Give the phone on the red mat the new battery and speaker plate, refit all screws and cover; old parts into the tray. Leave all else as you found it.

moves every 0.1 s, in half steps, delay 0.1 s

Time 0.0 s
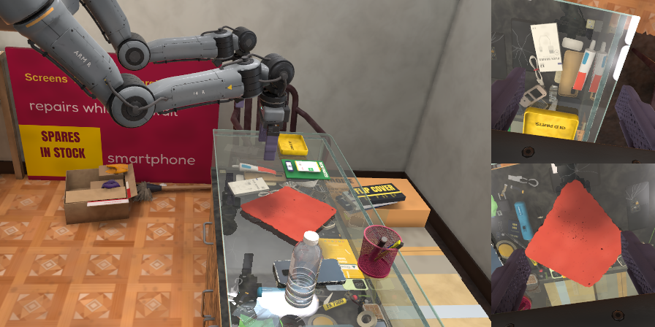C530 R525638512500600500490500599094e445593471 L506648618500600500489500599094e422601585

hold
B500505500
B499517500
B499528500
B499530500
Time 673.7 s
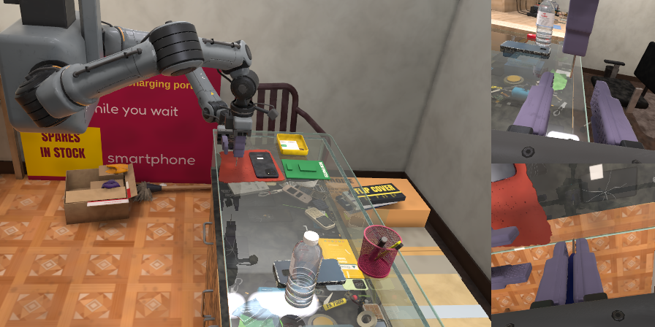C530 R508658538500600500511500401009e469565477 L505662553512500401401500488041e448616661

R500502500e505490502 Le502494495
Re505492502 L500504500e501494493
Re507488501 Le502492492
Re508486502 Le502492492
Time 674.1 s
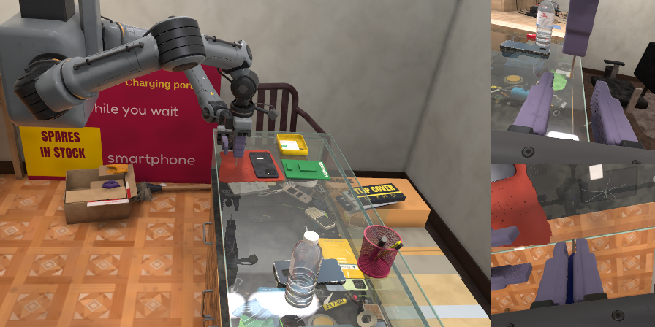C530 R508658538500600500511500401009e470563478 L505662553511500401401500489041e448615660

Re508486502 Le501492490
Re508486502 Le501490490
Re509484504 Le500490488
R500502500e509484504 Le501490486
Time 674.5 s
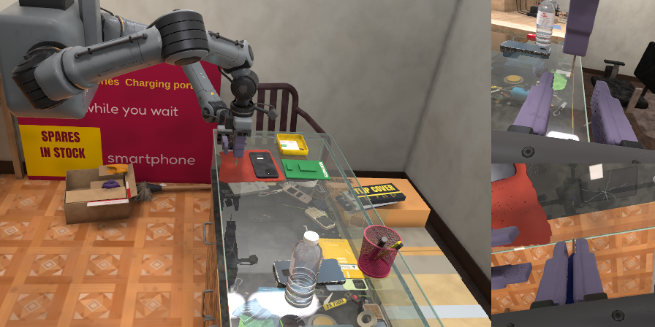C530 R508658538500600500511500401009e472559478 L505662553511500401401500489041e448612658

Re509484504 Le499490487
Re509484504 Le498492485
Re509482504 Le498490485
Re507484505 Le497490483
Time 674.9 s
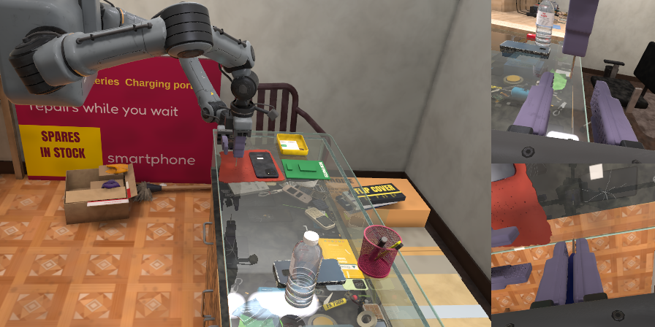C530 R508658538500600500511500401009e474556479 L505662553511500401401500489041e448610655

Re507484505 Le497492483
Re507484505 Le496492484
Re507484505 Le495492482
Re507484505 Le494492481
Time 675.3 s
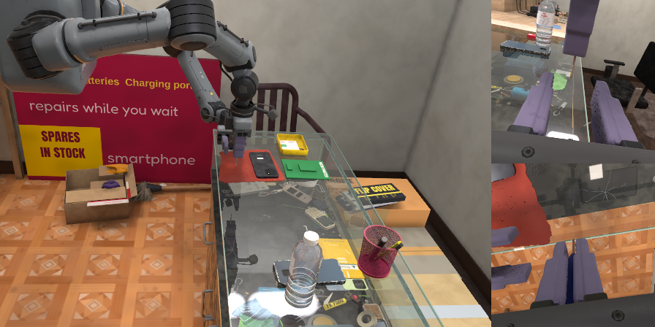C530 R508658538500600500511500401009e476552481 L505662553512500401401500488041e448608651

Re507484508 Le493494479
Re507484508 Le493494479
Re506486506 Le492494477
R500498500e506486506 Le491494475
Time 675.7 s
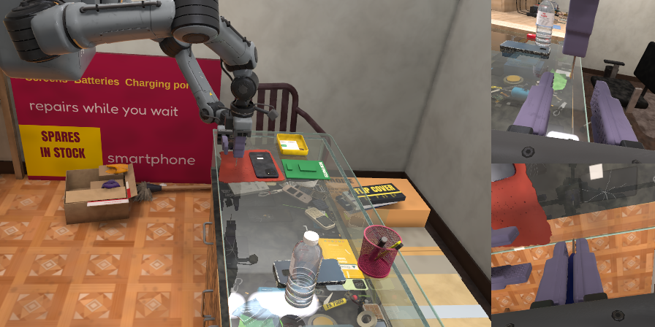C530 R508658538500600500511500401009e478548482 L505663553511500401401500489041e446607646

Re505484509 Le488494475
Re505484509 L500500500e487496473
Re504488507 Le489496472
Re503490505 Le489496476
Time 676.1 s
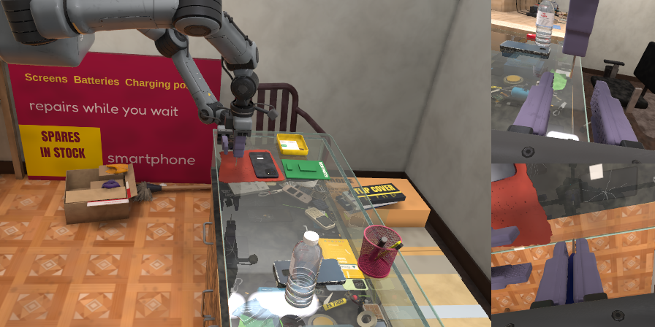C530 R508658538500600500511500401009e479545484 L505662553511500401401500489041e443606640

Re503492505 Le491496480
Re502492503 Le493496483
R500498500e502494503 L502498499e495498487
L500498500e495496491
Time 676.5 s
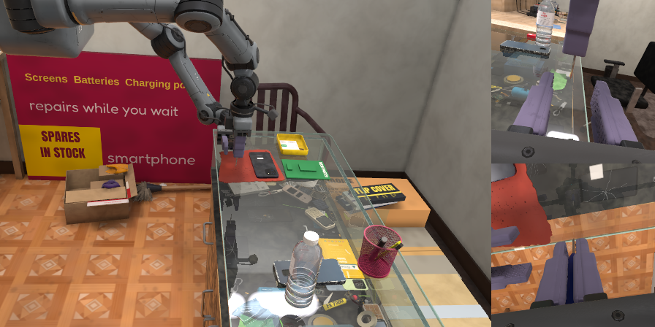C530 R508658538500600500511500401009e479543485 L505662553512500401401500488041e441605636

Le497496495
hold
hold
hold
hold
